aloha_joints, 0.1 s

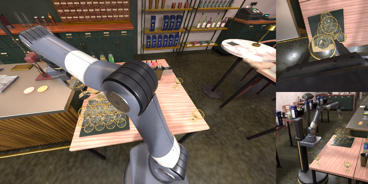R joints -53 34 45 -9 92 44, 418 415 444, 21 3 -98, 13 -99 0, 82. Torso joints 545. Base. Head -7 48. Camera 19 145 777, 66 -8 -74, -12 -99 0
[-0.918, 0.586, 0.790, -0.149, 1.612, 0.772, 0.74, 0.545, 0.000, 0.000, 0.000, -0.123, 0.837]

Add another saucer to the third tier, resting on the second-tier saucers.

[-0.918, 0.580, 0.838, -0.150, 1.572, 0.778, 0.72, 0.545, 0.000, 0.000, 0.000, -0.123, 0.837]
